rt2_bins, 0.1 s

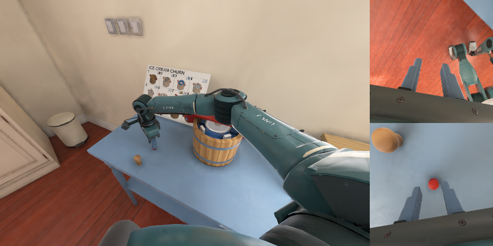R 552 -57 44, -1 0 -100, 98 19 -1, 36. L 387 331 273, 0 0 -100, -44 -90 0, 34. Base. Head -23 39. Camera 108 -33 503, 72 -30 -63, -39 -92 0

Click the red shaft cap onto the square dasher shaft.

0 128 128 128 128 128 128 173 128 128 128 128 128 128 176 128 128 128 128 128
